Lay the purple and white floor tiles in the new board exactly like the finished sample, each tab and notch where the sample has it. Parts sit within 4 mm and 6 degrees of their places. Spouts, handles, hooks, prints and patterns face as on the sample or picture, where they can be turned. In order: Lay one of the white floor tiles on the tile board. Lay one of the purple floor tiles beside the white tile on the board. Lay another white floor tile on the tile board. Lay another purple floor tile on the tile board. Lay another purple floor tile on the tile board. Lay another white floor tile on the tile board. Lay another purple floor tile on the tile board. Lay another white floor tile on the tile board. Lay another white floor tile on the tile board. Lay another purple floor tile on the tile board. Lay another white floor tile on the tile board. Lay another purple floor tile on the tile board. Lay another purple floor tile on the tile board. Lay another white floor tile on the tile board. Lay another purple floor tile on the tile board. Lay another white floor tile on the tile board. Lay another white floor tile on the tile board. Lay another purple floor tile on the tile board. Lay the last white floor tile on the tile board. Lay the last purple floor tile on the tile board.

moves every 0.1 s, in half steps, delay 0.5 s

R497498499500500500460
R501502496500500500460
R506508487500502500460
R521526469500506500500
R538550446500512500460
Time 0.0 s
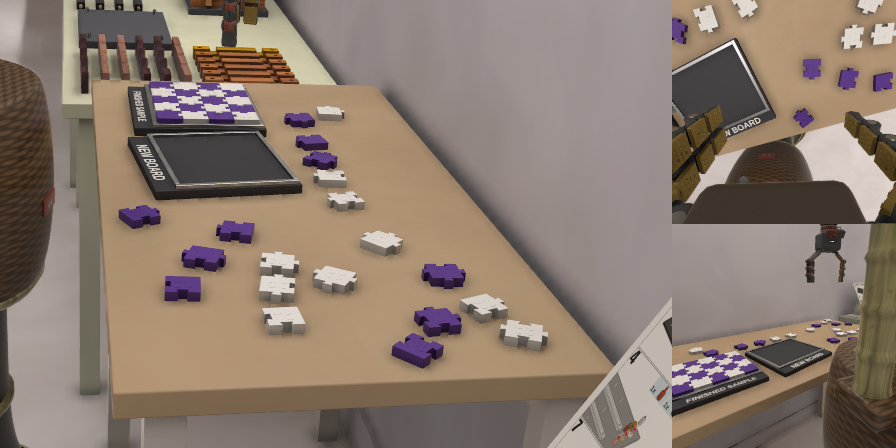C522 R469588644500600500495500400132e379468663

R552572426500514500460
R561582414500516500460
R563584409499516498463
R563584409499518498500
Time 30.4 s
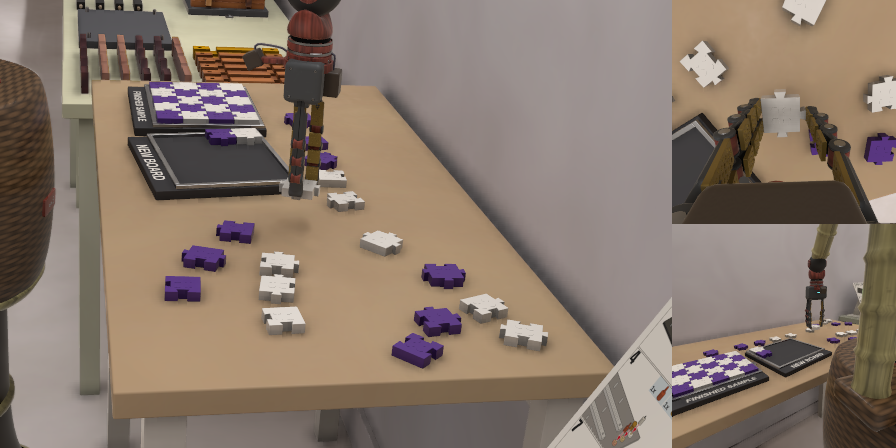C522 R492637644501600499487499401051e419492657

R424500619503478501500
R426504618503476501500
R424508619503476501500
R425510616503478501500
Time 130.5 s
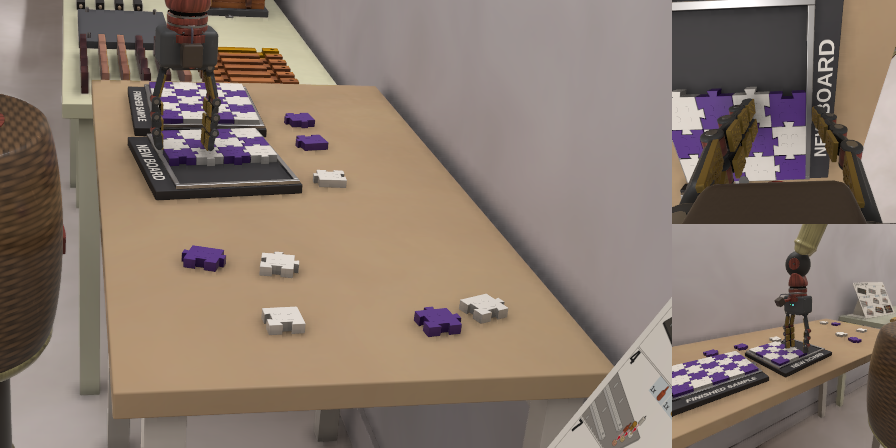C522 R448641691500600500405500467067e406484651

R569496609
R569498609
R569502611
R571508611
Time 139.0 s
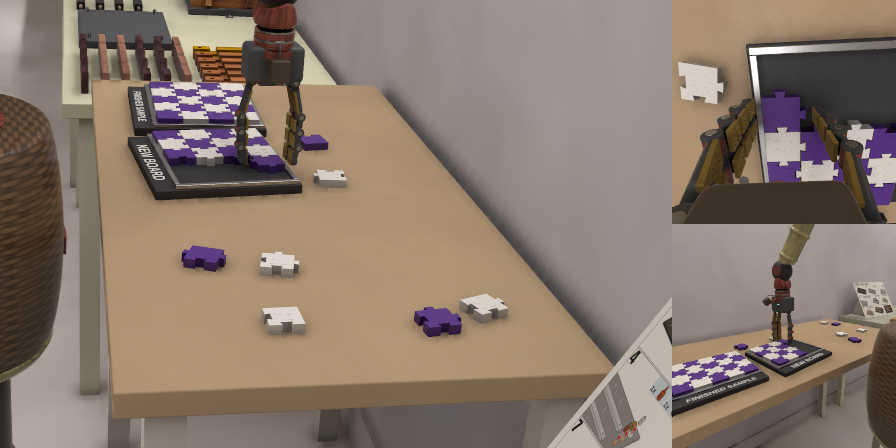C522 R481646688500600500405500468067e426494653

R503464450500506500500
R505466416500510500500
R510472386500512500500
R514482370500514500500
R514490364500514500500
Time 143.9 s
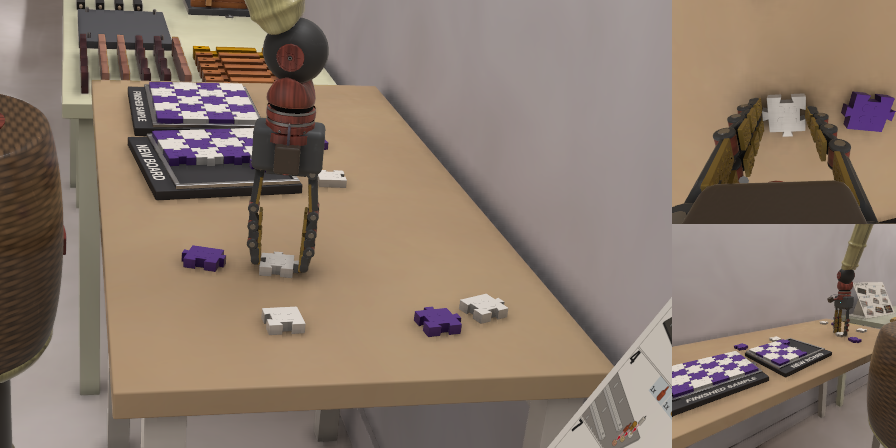C522 R491650599500600500400500502051e433493607

R481480572500416500500
R479492576500412500500
R479496574500412500500
R479498574502412502500
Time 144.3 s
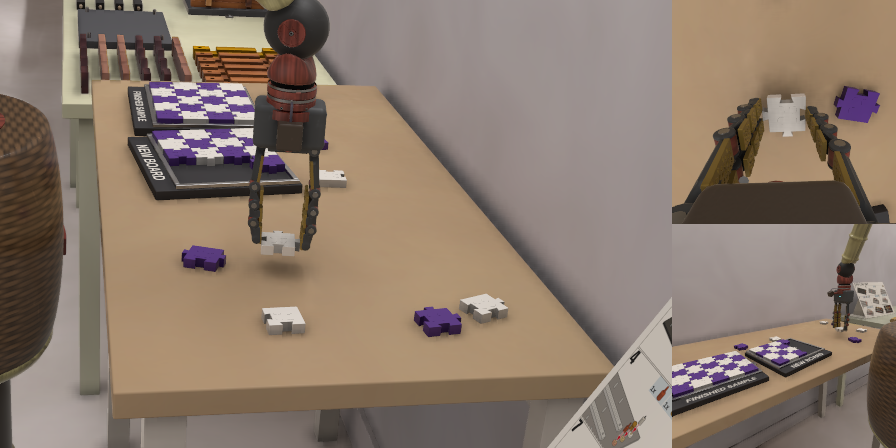C522 R490641602500600500400500493051e427488609

R479496574502412502500
R481496574502412500500
R481496574502412500500
R479498574502410500500
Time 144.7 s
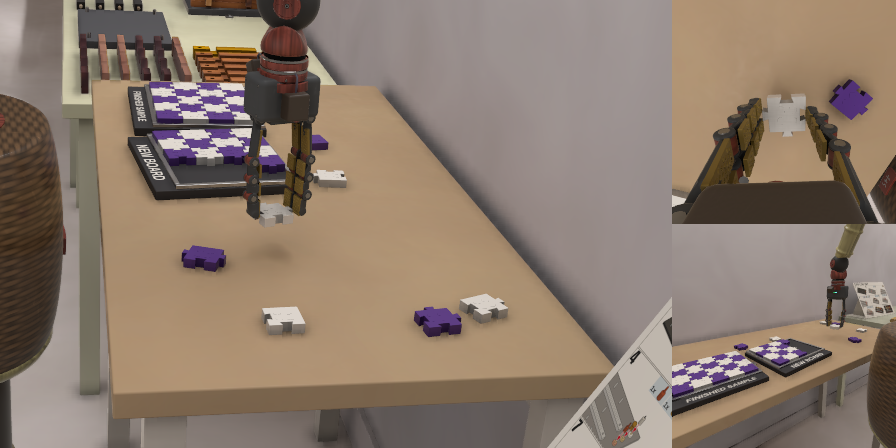C522 R487637615500600499418500442051e423485616

R479498574502410500500
R479498574502412500500
R479498574500412502500
R479498574500412502500
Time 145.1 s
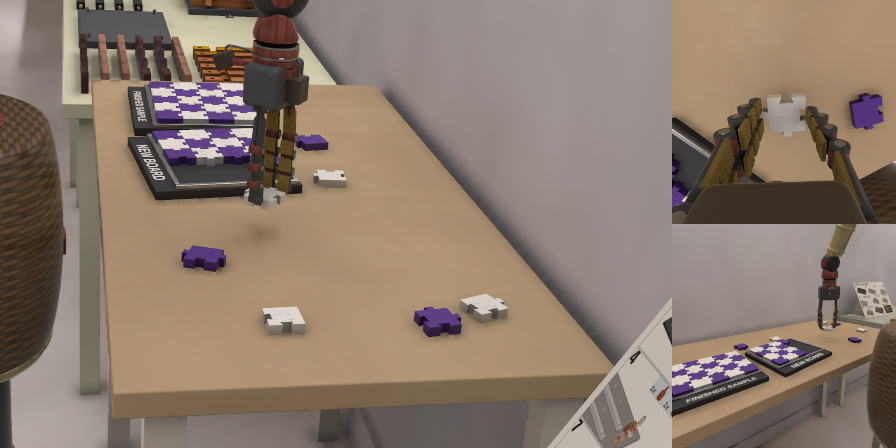C522 R483637632500600499474500403051e420484624

R481498572502412500500
R481498572502412500500
R481500572502412500500
R481502572502412502500
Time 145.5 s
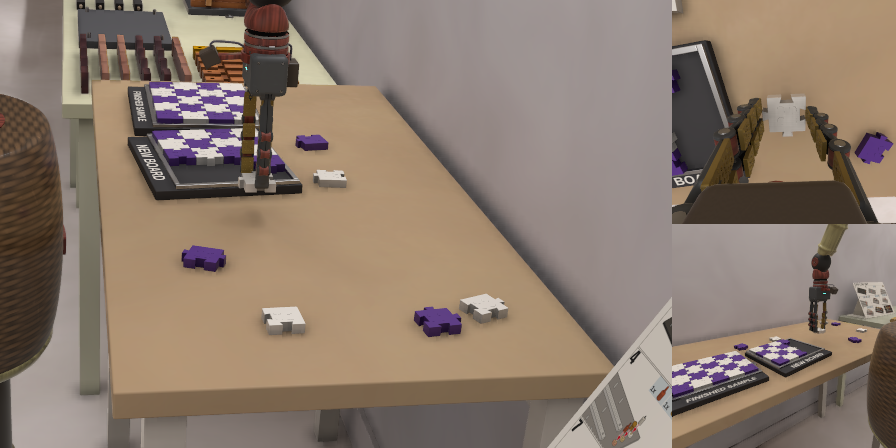C522 R479637647500600500535499406051e418484631

R481506572502412502500
R481510570502412500500
R483512564502420500500
R485510556502432500500
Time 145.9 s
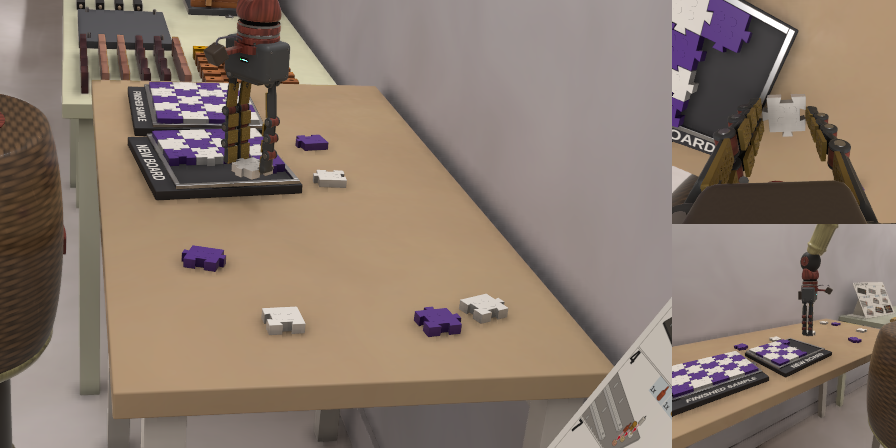C522 R476637661500600499578499437051e417484637

R489508538502452500500
R492506520502470500500
R496500506
R498498500
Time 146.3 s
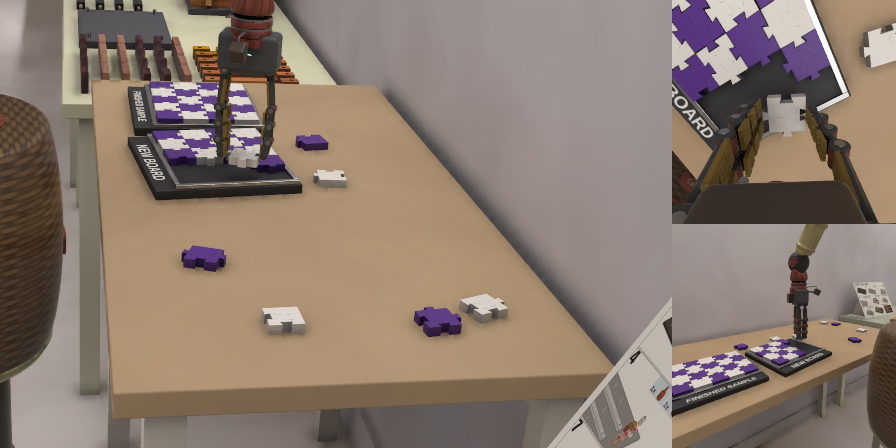C522 R472639677500600499600500501051e417487646

hold
R498498498500500500500
hold
R498496498
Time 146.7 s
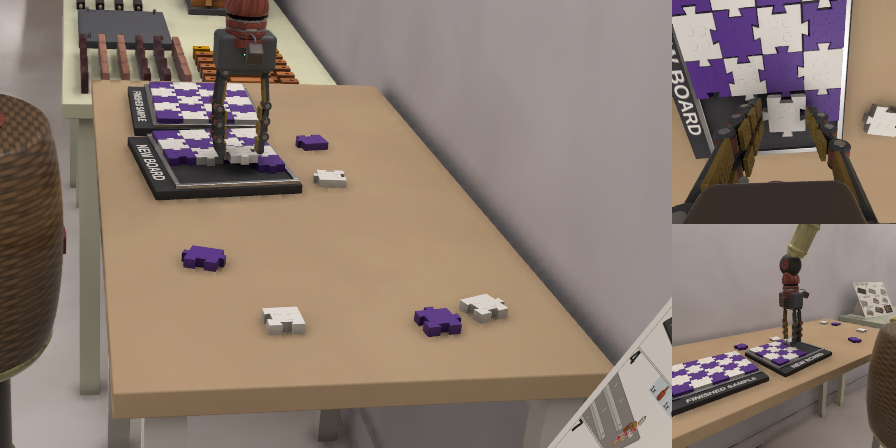C522 R470641685500600499595500530051e418488649

hold
R500494494
hold
hold
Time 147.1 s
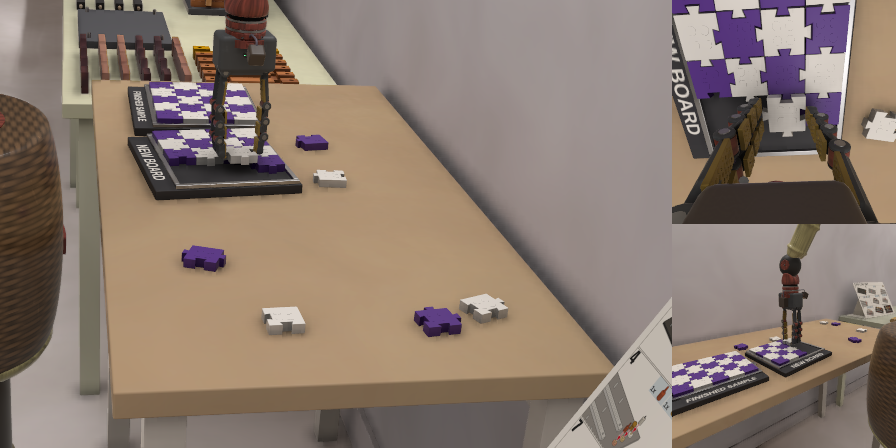C522 R470642685500600500595500532051e418488649

hold
hold
R500498498
R502500498500498500500
R502504496
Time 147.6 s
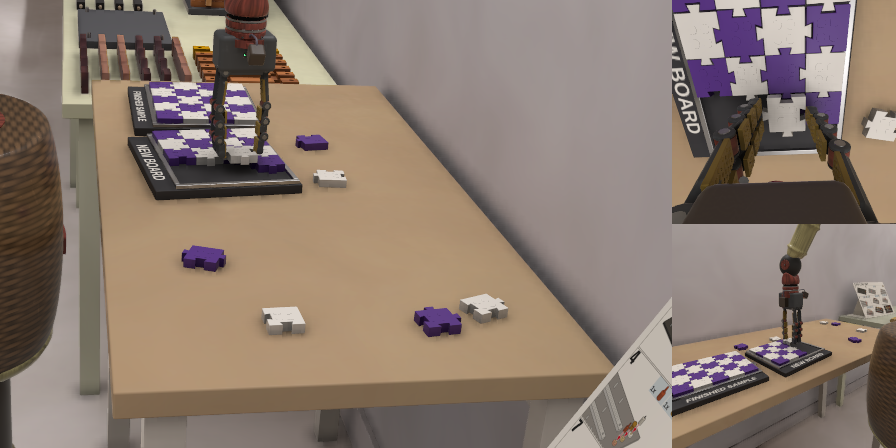C522 R470641684500600500595500531051e418488649

R500506496
R498508498
R498506498
R498504498
hold
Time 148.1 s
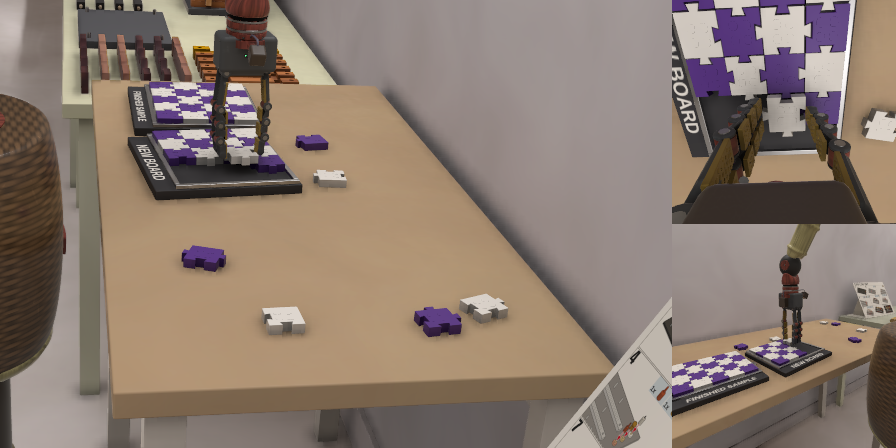C522 R470642685500600500595500532051e418488649

hold
hold
R498496498500500500516
hold
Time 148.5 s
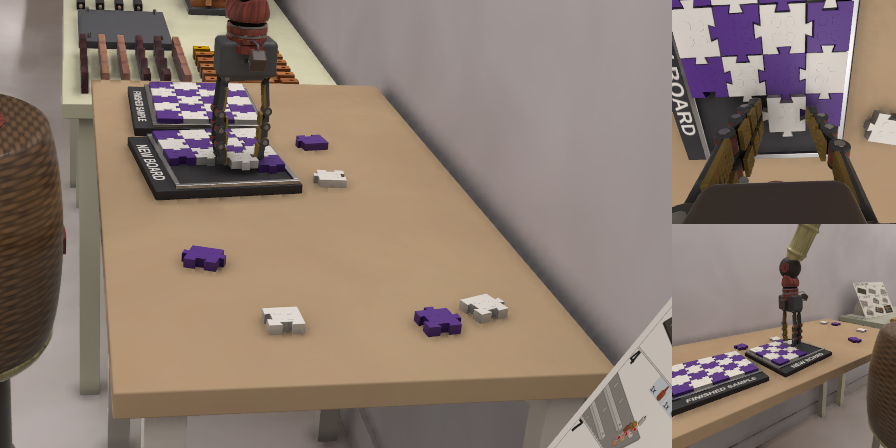C522 R470644684500600499595500532051e419489650

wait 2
R498498496
hold
R498492496
R500482496
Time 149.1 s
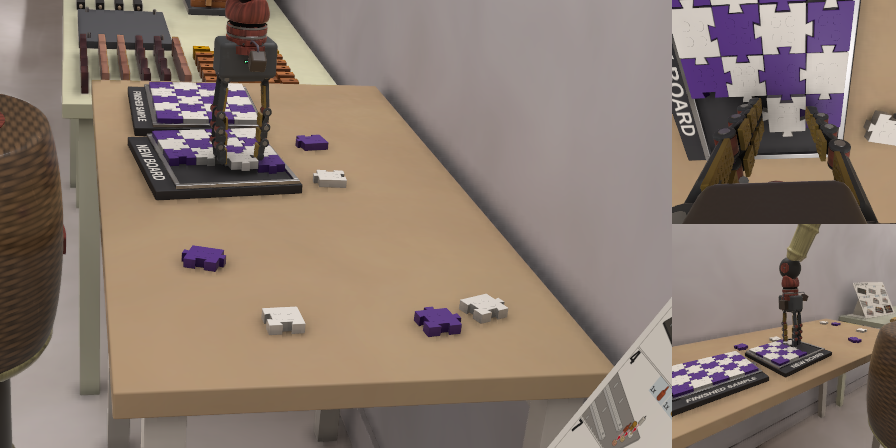C522 R470644685500600499595500532052e419490650

R508474482
R523470458
R541472431
R557476407
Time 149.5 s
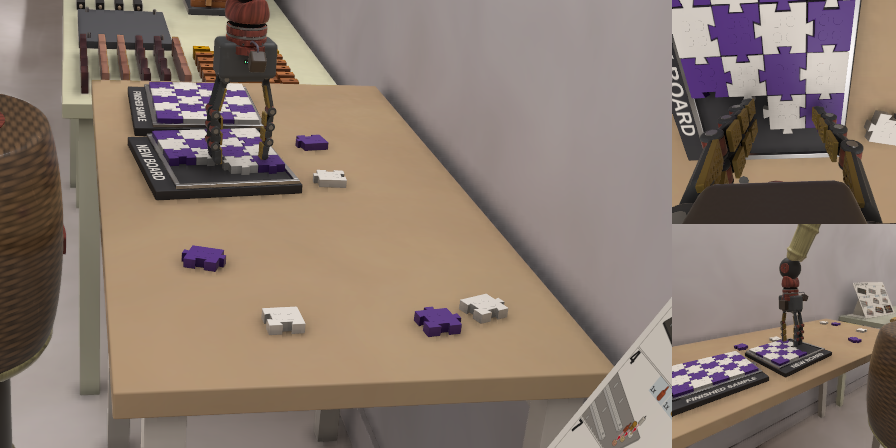C522 R470644684500600499595500532068e419490650

R565484393
R568492387
R568496387
R566498387
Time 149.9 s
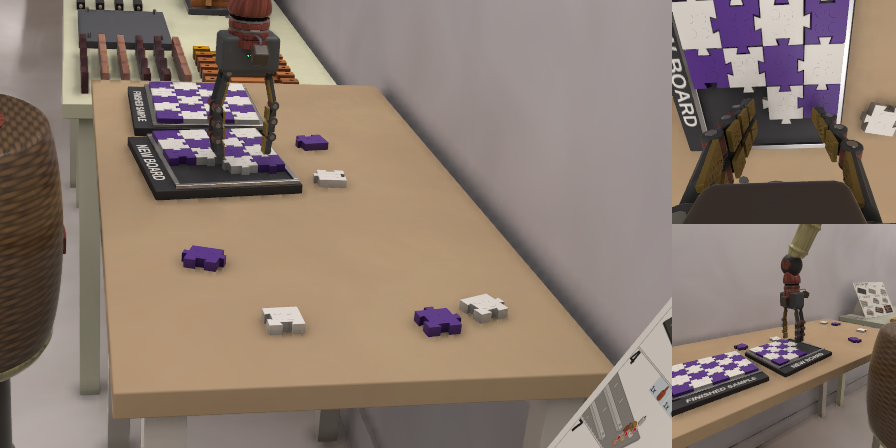C522 R473640679500600500595500532068e419487645

R568498385
R568498385
R568498385
R568498387498498498500
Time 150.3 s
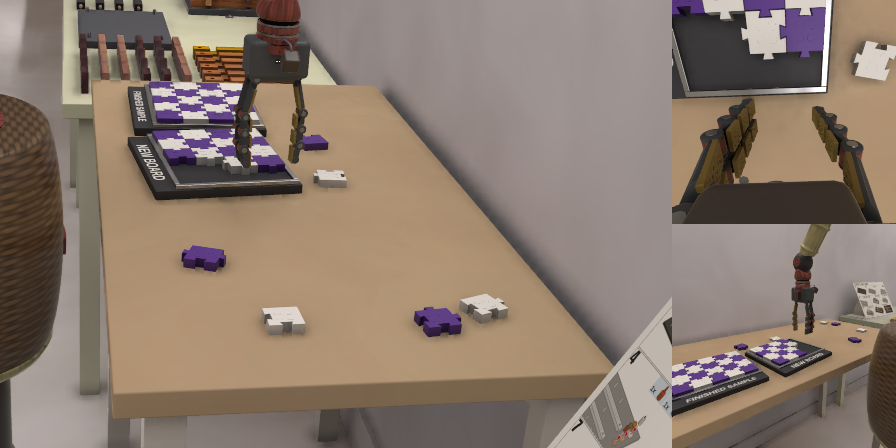C522 R485637661499600500595500532068e423487637

R568498387
R570498387
R568498387
R568498387
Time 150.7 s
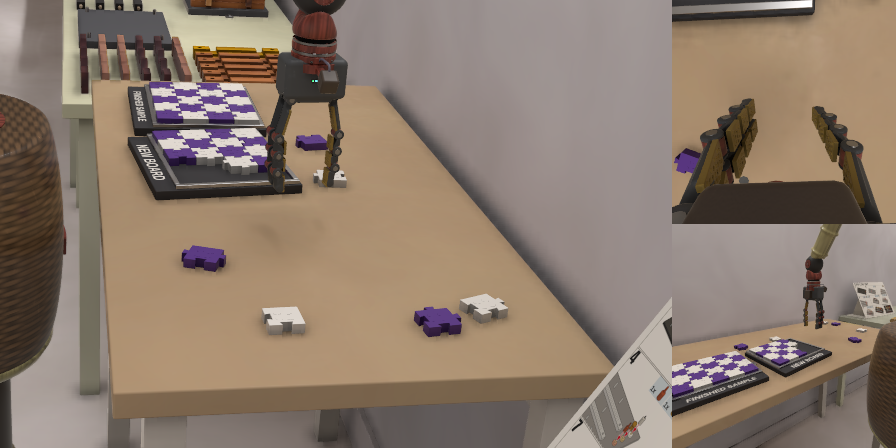C522 R500637636499600500595500532068e432490624

R568500389
R568506389
R568514389
R568522389
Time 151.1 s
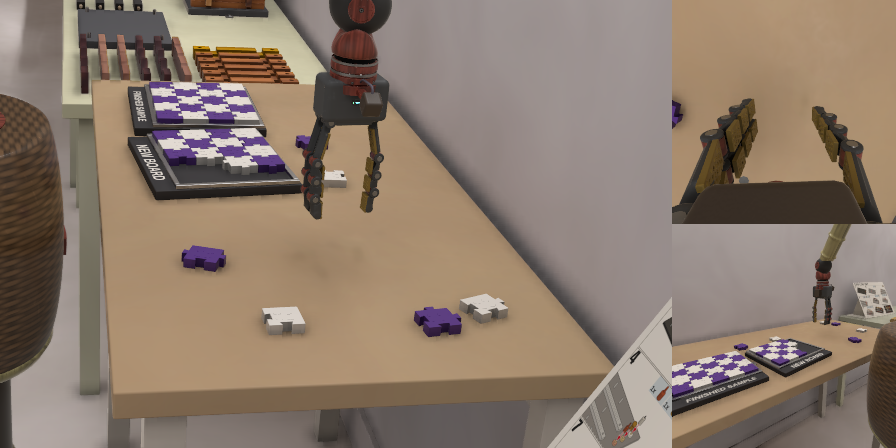C522 R512637616500600500594500533068e438493616

R563528397
R557530409
R545526431
R527518454
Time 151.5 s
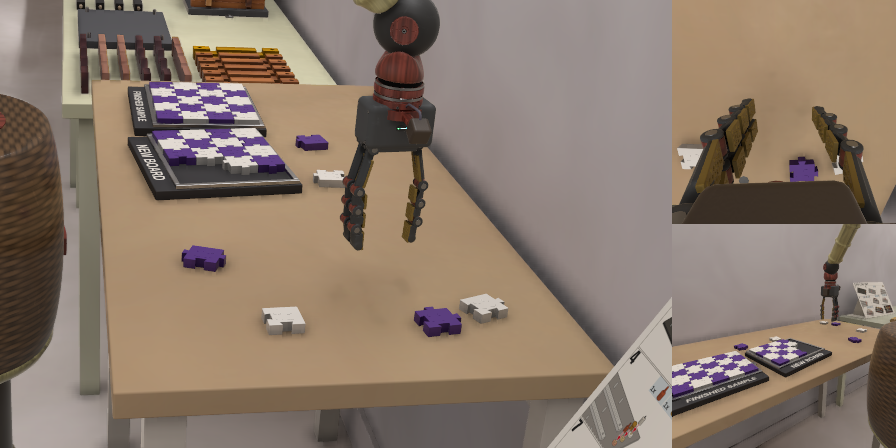C522 R526638594500600500594500533068e446501605

R512510478
hold
R500498500
hold
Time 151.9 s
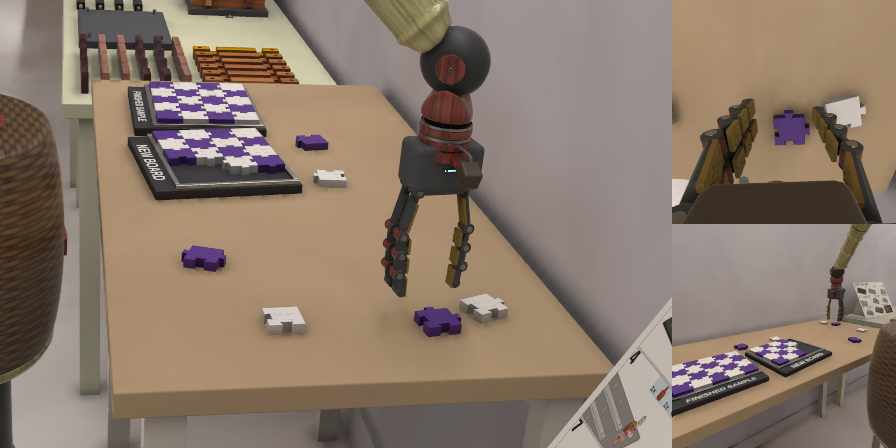C522 R539643573499600500594500533068e456513594

R498498502500500500500
R498498502
R498504504
R498510504
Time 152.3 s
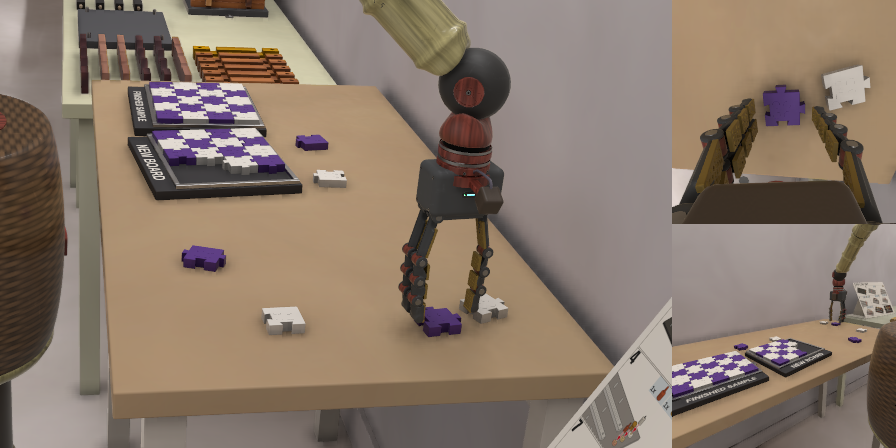C522 R543647566500600500594500533068e459518590

R498512504
R498508502
R498502502
hold
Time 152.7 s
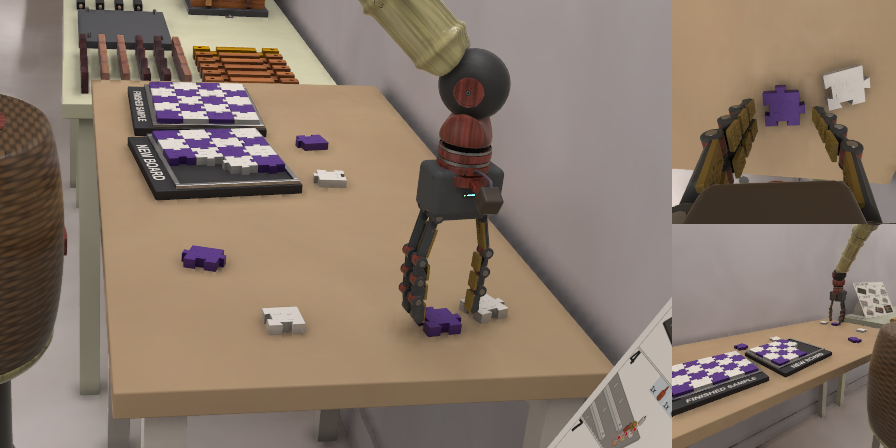C522 R543647566500600500594500533068e459518590

hold
hold
hold
hold
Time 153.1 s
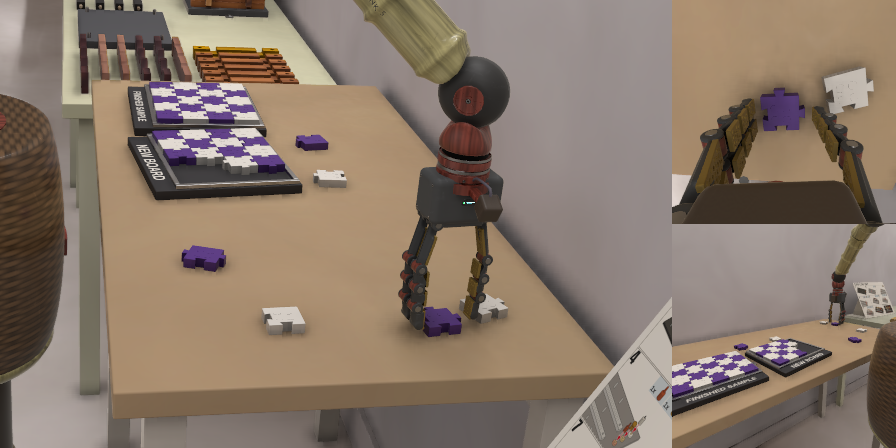C522 R543650566500600500594500533068e460520590

R496496504
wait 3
R498496500500500500480
hold
hold
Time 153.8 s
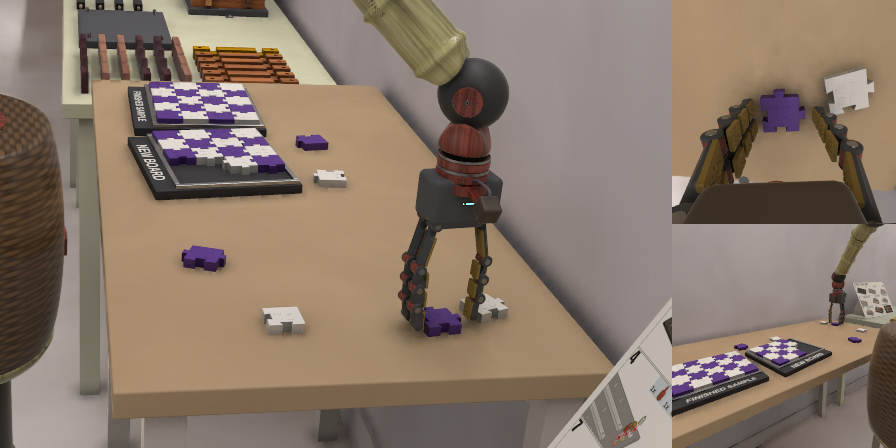C522 R543650567500600500594500533068e460520590

hold
hold
hold
hold
hold
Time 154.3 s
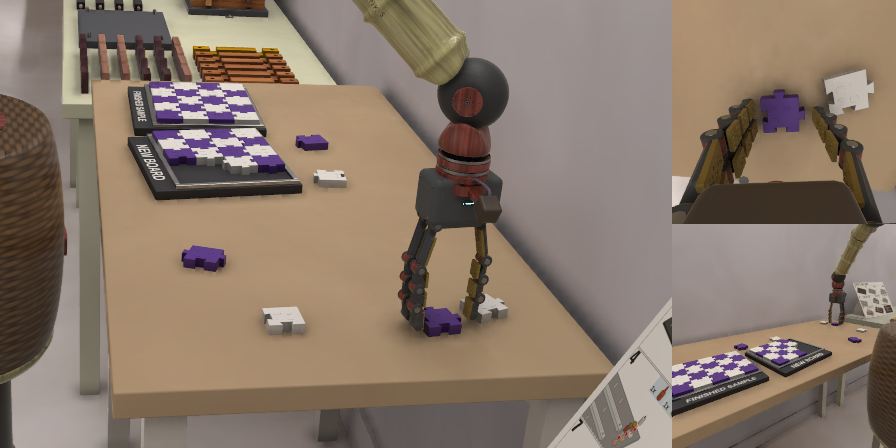C522 R543650567500600500594500533068e460520591

R496494502
R496478502500500500495
R494460506500502500500
R486444518500512500500
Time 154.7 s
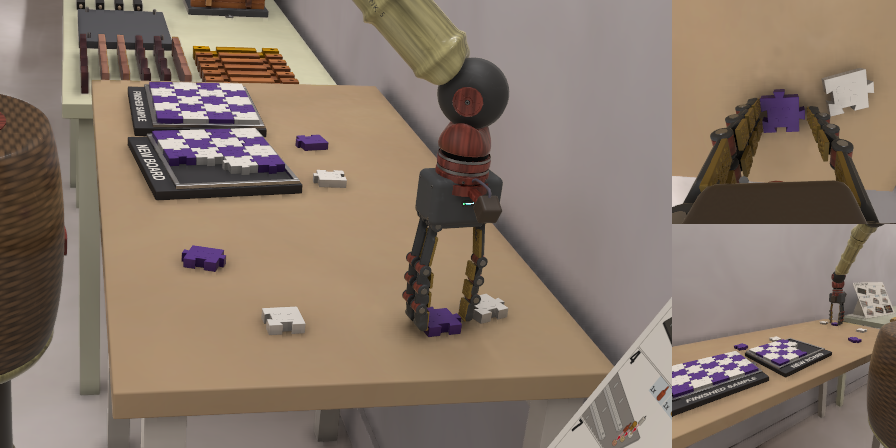C522 R543650567500600500594500533052e460520591

R469444538500528500500
R449450567500552500500
R431462593500572500500
R420478609500584500500
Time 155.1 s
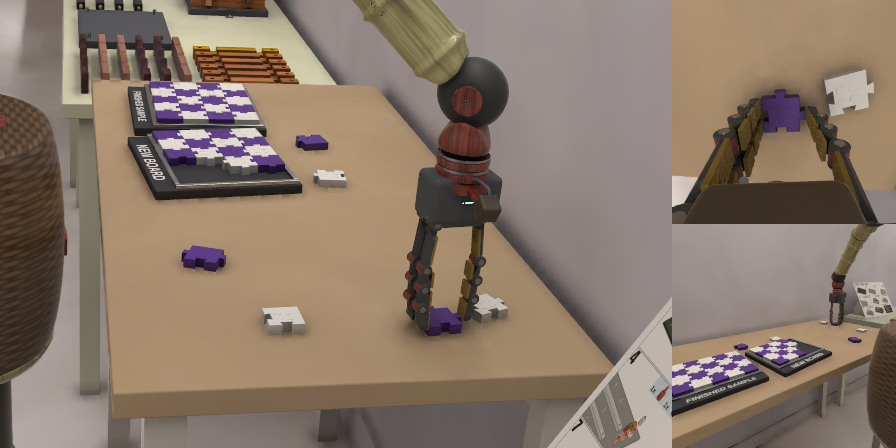C522 R543648567500600500594500533051e459518591

R416490611500586502500
R416498611502588502500
R419498609502588502500
R416498611502588500500
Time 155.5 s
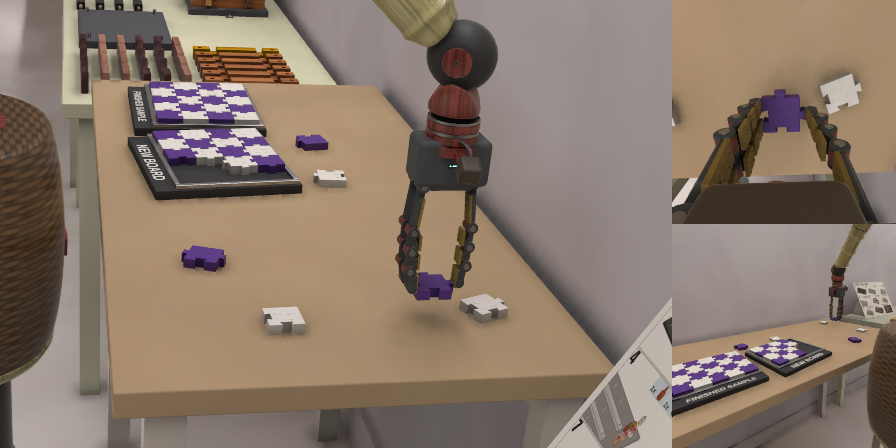C522 R538639574500600500599500515051e453509595

R414496611502588500500
R414496611502588500500
R416496611502588502500
R416498611502588502500
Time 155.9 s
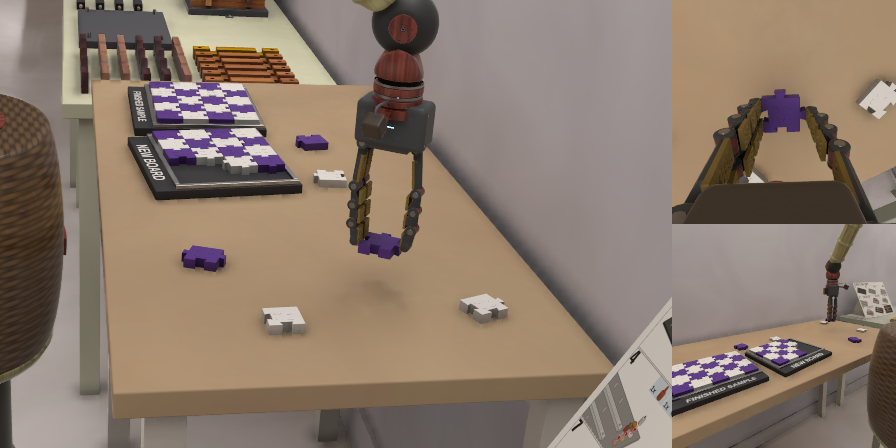C522 R522637595501600499591499458051e443498606

R418498611502590502500
R418498611502588500500
R416498611502588500500
R416500611502588500500
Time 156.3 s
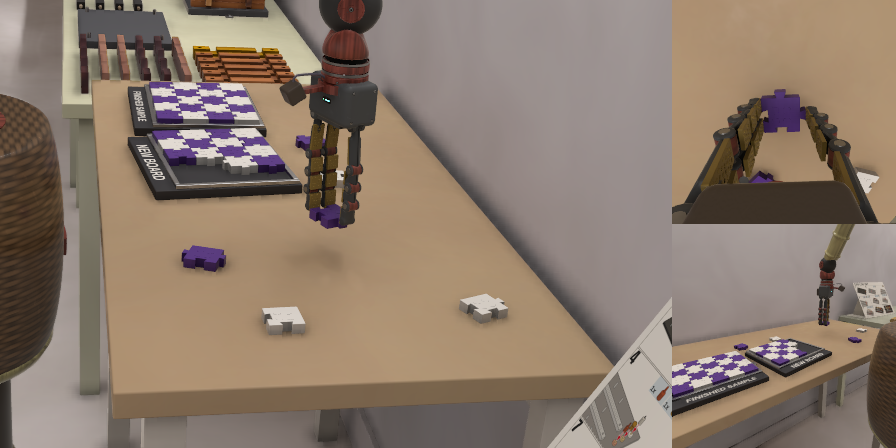C522 R504637620501600499543499410051e431489619

R418502611504590502500
R419508609504588502500
R421512607504586500500
R425514597502578500500
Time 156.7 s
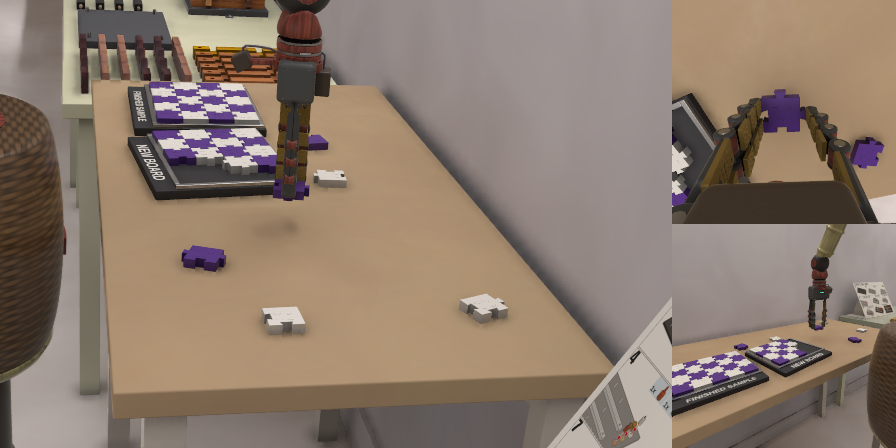C522 R490637639501600499490499400051e424486627

R437512583502568500500
R455508559502550502500
R474506536504530502500
R488502514504514502500
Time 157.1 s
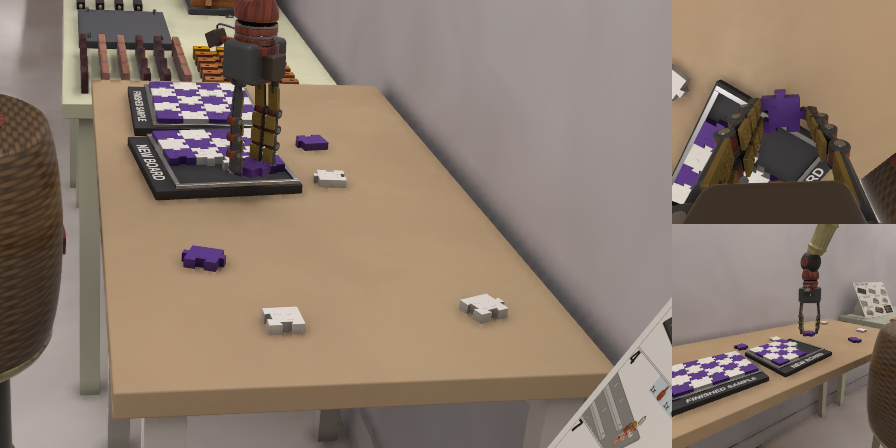C522 R472638664500600499430500429051e415484640

R496500502
hold
hold
hold
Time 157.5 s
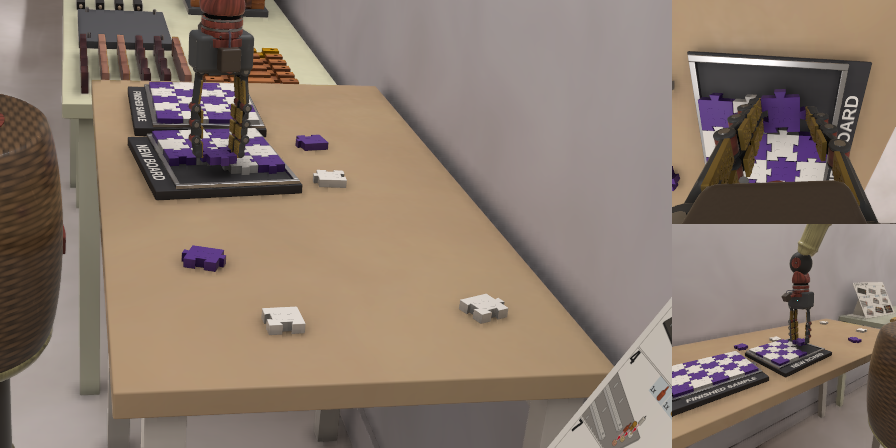C522 R461641679501600499408500462051e412485646

hold
R500498496
hold
hold
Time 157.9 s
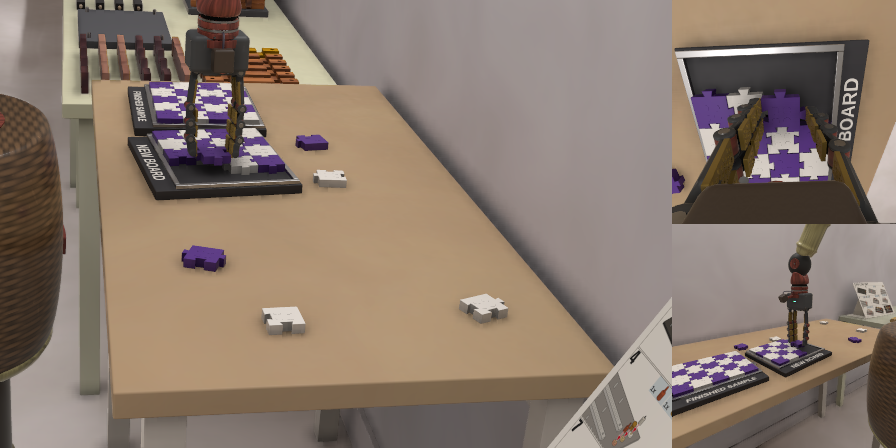C522 R459641681500600500405500468051e412485647

R500496498
hold
hold
R498498498
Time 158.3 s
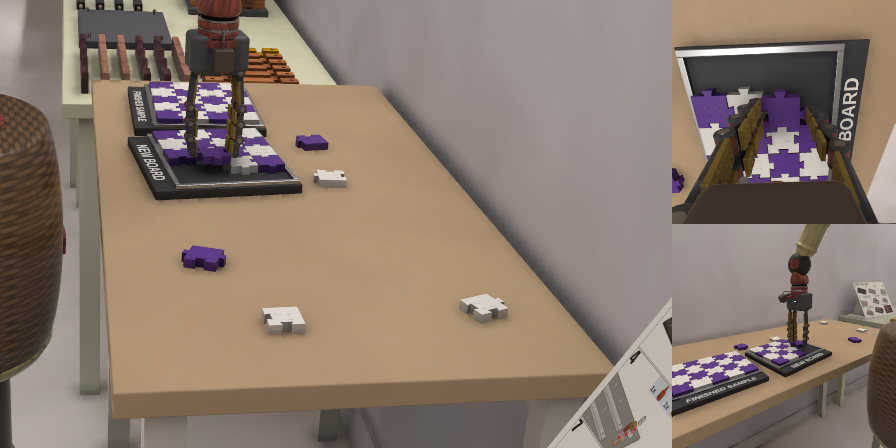C522 R460641681500600500405500468051e412485647

R496500498
R496504498
R498506498
R498506498
R500506498
R498504498
